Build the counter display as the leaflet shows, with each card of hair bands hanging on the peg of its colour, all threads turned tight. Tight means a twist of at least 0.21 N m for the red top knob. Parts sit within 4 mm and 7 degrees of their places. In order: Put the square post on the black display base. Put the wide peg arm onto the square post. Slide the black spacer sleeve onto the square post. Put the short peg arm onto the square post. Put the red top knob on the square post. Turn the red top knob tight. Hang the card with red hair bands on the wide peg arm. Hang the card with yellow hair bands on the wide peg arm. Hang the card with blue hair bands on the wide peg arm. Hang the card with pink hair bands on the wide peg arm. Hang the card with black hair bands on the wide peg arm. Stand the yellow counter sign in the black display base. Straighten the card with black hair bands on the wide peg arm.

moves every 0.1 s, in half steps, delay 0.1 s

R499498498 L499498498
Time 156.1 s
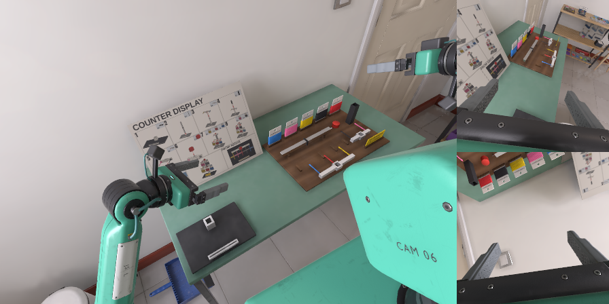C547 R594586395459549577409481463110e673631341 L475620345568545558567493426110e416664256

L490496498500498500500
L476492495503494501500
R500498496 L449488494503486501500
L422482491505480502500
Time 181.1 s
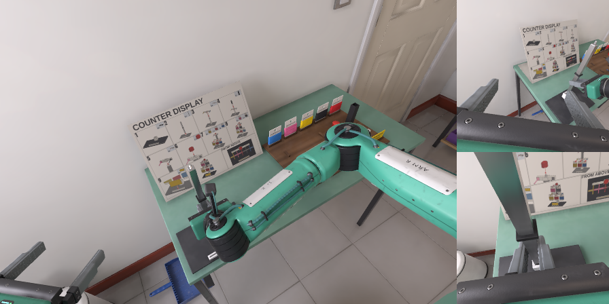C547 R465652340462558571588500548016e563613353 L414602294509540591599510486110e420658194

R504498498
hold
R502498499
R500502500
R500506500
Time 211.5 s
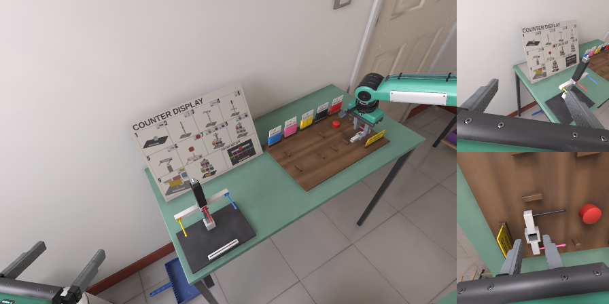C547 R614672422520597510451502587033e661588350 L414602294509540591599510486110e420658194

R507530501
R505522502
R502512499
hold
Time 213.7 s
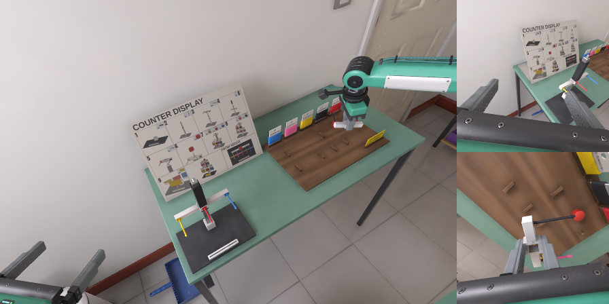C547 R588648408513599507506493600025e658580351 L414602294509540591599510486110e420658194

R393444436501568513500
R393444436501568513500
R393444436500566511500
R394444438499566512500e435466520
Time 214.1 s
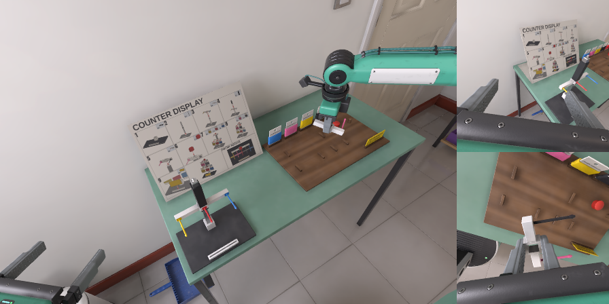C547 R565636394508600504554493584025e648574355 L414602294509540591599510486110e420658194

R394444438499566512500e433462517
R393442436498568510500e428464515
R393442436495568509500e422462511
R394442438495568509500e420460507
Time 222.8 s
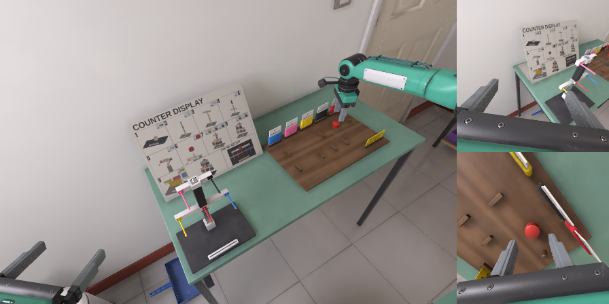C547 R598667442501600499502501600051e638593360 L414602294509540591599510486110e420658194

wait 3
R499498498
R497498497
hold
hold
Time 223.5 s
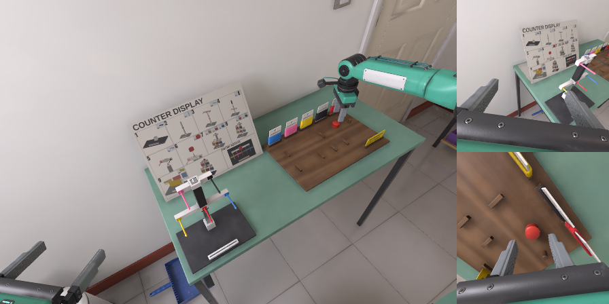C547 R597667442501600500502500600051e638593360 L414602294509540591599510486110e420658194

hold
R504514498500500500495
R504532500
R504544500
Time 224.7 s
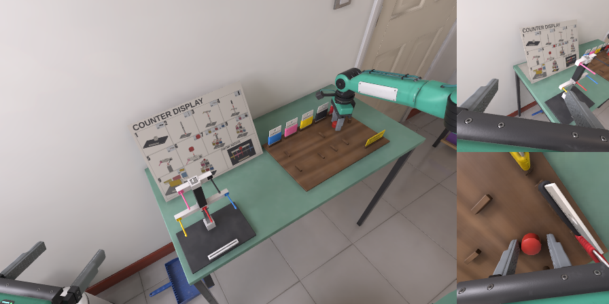C547 R598680443501600500502500600046e635600361 L414602294509540591599510486110e420658194

R502500499500500500461
hold
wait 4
R501484497
R501464497
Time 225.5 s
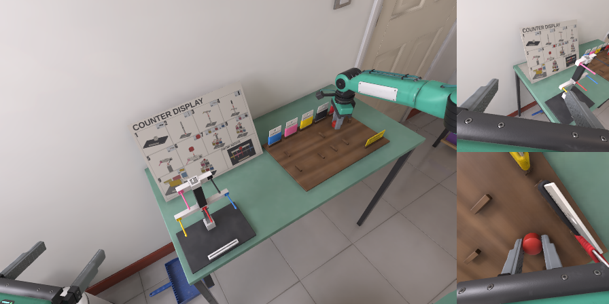C547 R598680443501600499502501600029e635600361 L414602294509540591599510486110e420658194

R501430497
R498406496500498500500e507456501
R488396488500492500500e508450499
R471400474498482501500e509454496
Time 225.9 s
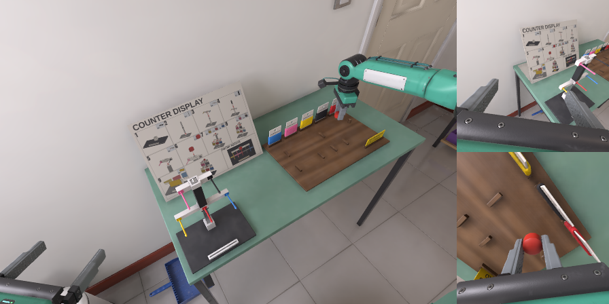C547 R598664442501600500501500600029e638593360 L414602294509540591599510486110e420658194

R444418453498466501500e507460497
R421434435500450500500
R407448423500442500500
R402448421498438501500
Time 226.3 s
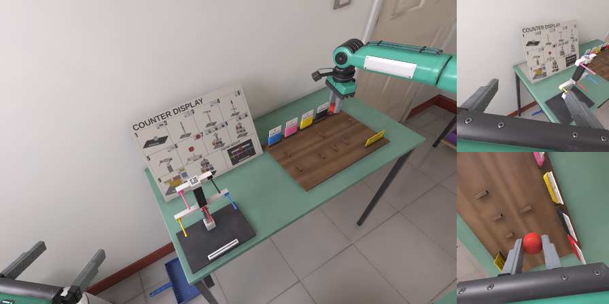C547 R584648432501600500472500596029e642584359 L414602294509540591599510486110e420658194

R401450419498438501500e476476506
R400450417498438501500e470472507
R400450417498438501500e462472508
R401450419498438501500
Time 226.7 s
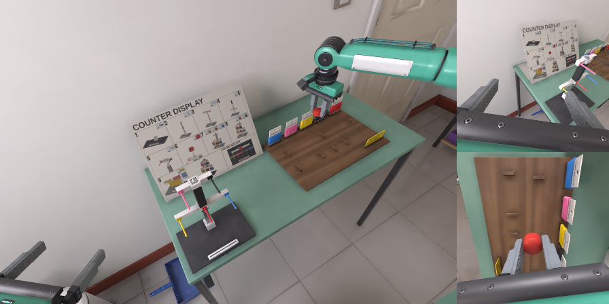C547 R563638415501600500432501574029e639579359 L414602294509540591599510486110e420658194

R403450418498438501500
R403450418500438500500e443478510
R403450418500438500500e436474509
R401450419499438503500e429474507
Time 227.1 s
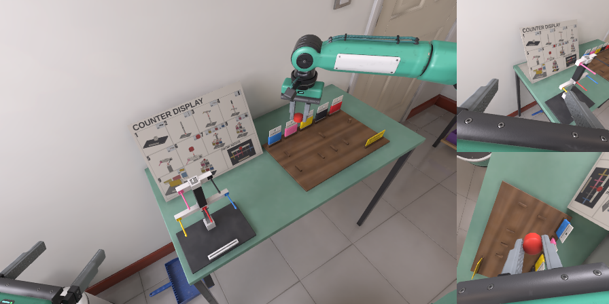C547 R541627398501600500406501535029e629574361 L414602294509540591599510486110e420658194

R403452418498440501500e424476505
R403450420500440500500e418480503
R403448420501438502500e412478499
R403450420499438503500e410476494
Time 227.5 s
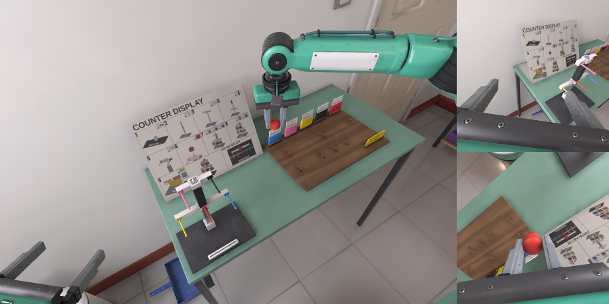C547 R520617380501600500401501490029e613568362 L414602294509540591599510486110e420658194

R403454418498440501500e406478489
R403458418500438500500e401482485
R402464417501438502500e399486479
R400470417501438502500e396490474
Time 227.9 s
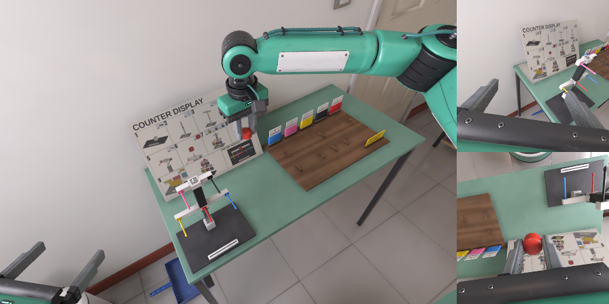C547 R498607363501600500416501446029e593563360 L414602294509540591599510486110e420658194

R400476417501438502500e394494468
R400484417500440500500e393500462
R413494427498448501500e404504461
R429502439499456503500e424508466
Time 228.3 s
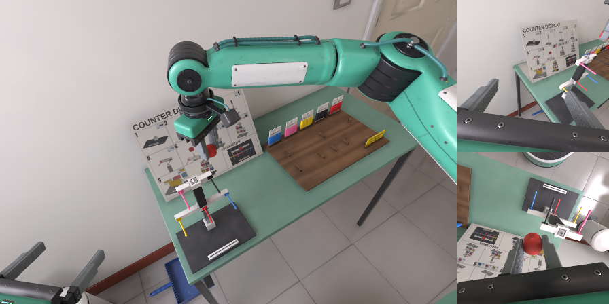C547 R476603345501600500448501415029e570561353 L414602293509540591599510486110e420658194

R454514459501470502500
R476528476501484502500
R491534491
R499528498
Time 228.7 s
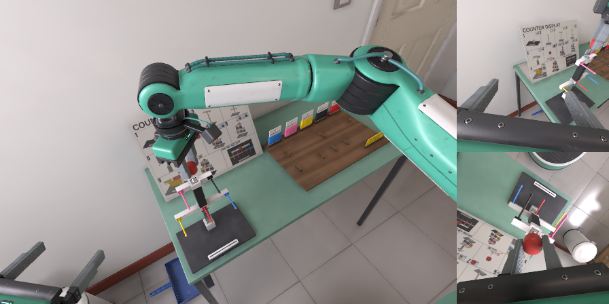C547 R466607338500600500466500406029e559563348 L414602293509540591599510486110e420658194

R504516498500500500500
R504504498
hold
hold
hold
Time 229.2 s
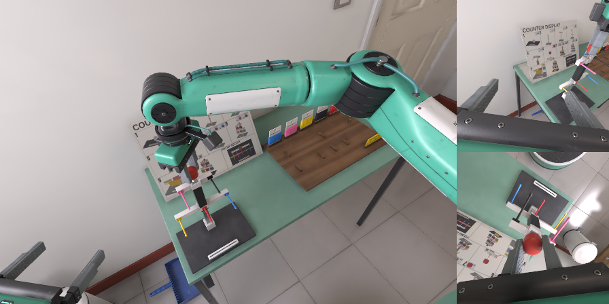C547 R466611338500600500466500406029e558566349 L414602293509540591599510486110e420658194

hold
R504498500
R506498499
R506498499
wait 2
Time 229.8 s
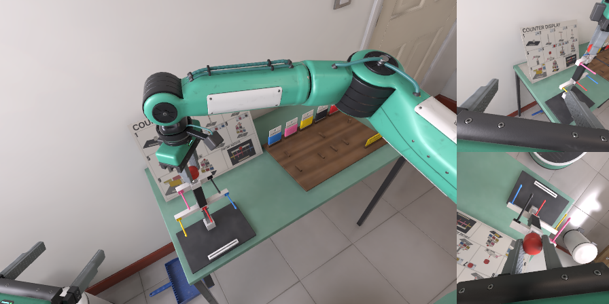C547 R467611338500600500466500406029e559566349 L414602294509540591599510486110e420658194

hold
R497502499
R496504500
R497504499
hold
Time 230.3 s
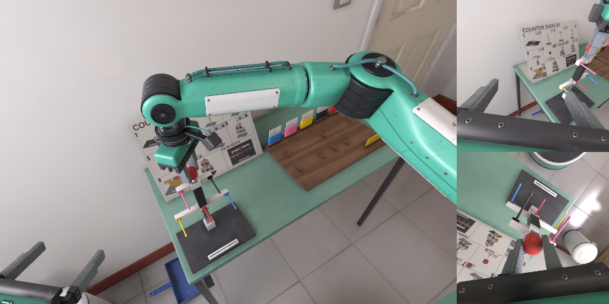C547 R466612338500600500466500406029e558566349 L414602294509540591599510486110e420658194

hold
hold
R503504501
R503510501
R504512498
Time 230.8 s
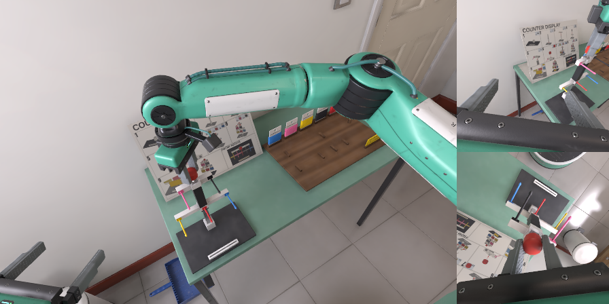C547 R465613338500600500466500406029e558567349 L414602293509540591599510486110e420658194

R504512498
R504510498
R504508498e497500499
hold
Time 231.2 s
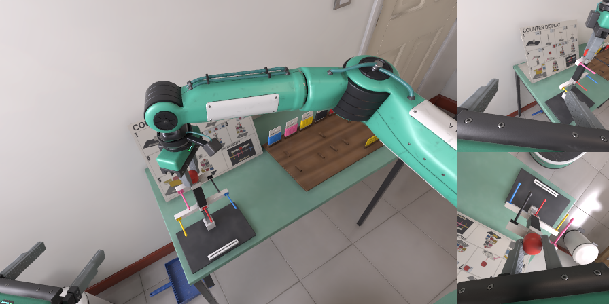C547 R465615338500600500466500406029e558568349 L414602294509540591599510486110e420658194

hold
hold
R503498501500524500500
R503498501500550500500
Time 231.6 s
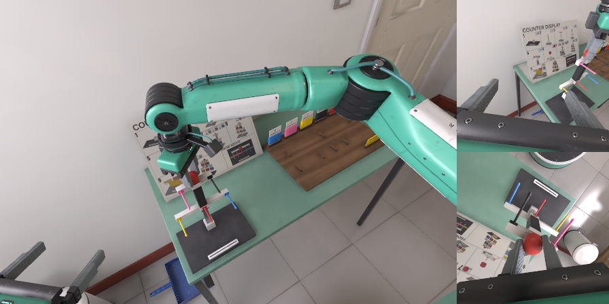C547 R465616338500600500464500407029e558568349 L414602294509540591599510486110e420658194

R504498500500580500500e498490496
R507498501502602499500
R507498501500612500500e502482495
R507498501500614500500
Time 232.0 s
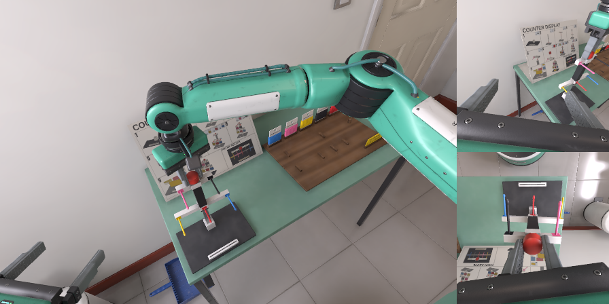C547 R466616338500600500415500447029e559566349 L414602293509540591599510486110e420658194

R506498499502614499500e499484494
R506498499502614499500e501480493
R508498499500614500500
R507498497500614500500e499480492
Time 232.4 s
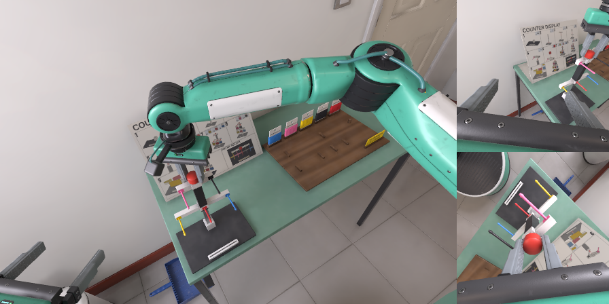C547 R467616339500600500404500529029e560562348 L414602293509540591599510486110e420658194

R505498496500614500500e497476488
R505498496500616500500
R505498496500616500500e497478488
R505498496500614500500
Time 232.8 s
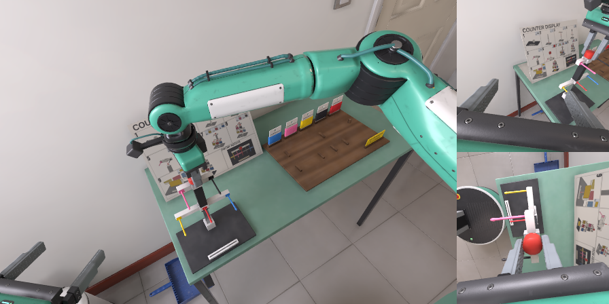C547 R467616338500600500459500591029e560557347 L414602293509540591599510486110e420658194

R504498494500614500500e494476485
R502498495500614500500e493476484
R500498496500614500500e492476482
R500498496500614500500e491474480
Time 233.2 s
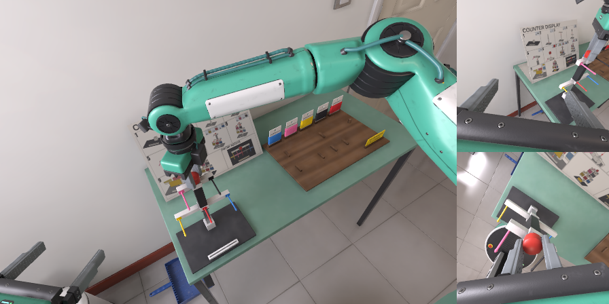C547 R467616337500600500541500591029e560551344 L414602293509540591599510486110e420658194

R500498496500614500500
R501500497500616500500e490474478
R499500498500616500500
R499500498500614500500e488474473
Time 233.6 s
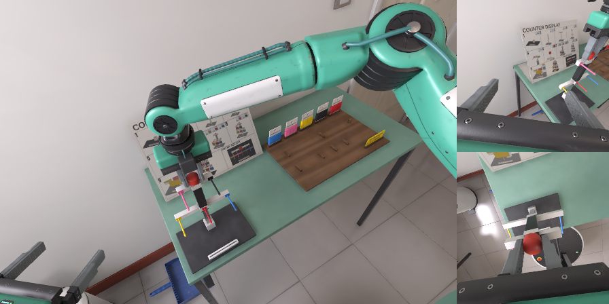C547 R466616337501600500596499528029e559545339 L414602293509540591599510486110e420658194

R500500500500614500500
R500500500500614500500
R501500502500614500500e491490484
R501500502500610500500
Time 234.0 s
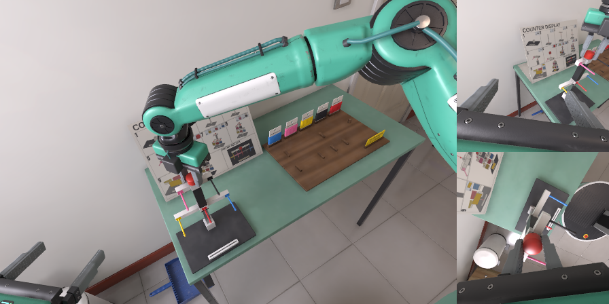C547 R466616337500600500584500446029e557539334 L414602293509540591599510486110e420658194

R501500502500592500500
R503500501500566500500
R504500498500536500500
R504500498
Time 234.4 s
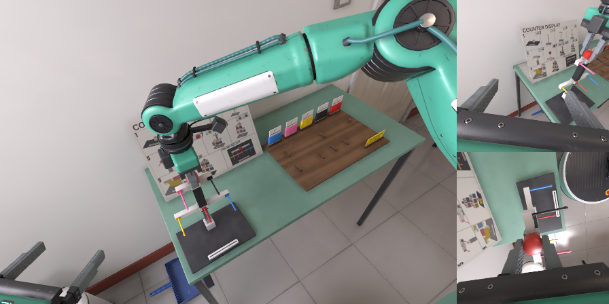C547 R465616338500600500539500408029e556537331 L414602293509540591599510486110e420658194

hold
hold
R502500499500500500511
hold
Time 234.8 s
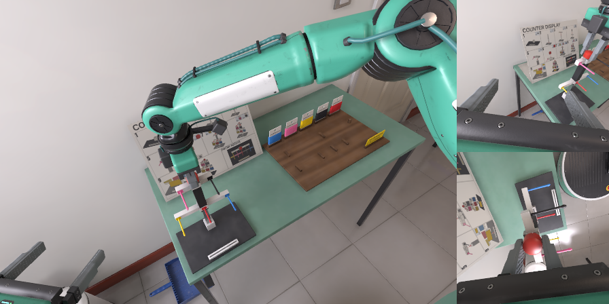C547 R465616338500600500537500407031e556536331 L414602293509540591599510486110e420658194

hold
hold
R506494499500486500500
R509492500500464500500e503506507
R509492500500436500500e506512515
